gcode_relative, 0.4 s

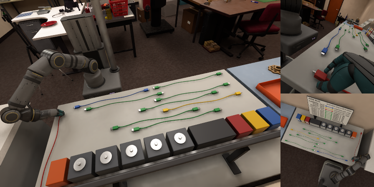R 370 -184 14, -41 0 -91, 1 100 -1, 15, tips 12 20 105, 13 58 105, 5 37 62. Base. Camera 904 243 611, -68 8 -72, 21 97 -9

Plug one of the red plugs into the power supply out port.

G91 G1 X0.3 Y1.5 Z-2.5 A0.0 B0.0 C0.0 S6.1
M100 (thumb) 0.1 7.4 0.8
M100 (index) 0.1 -4.3 0.0
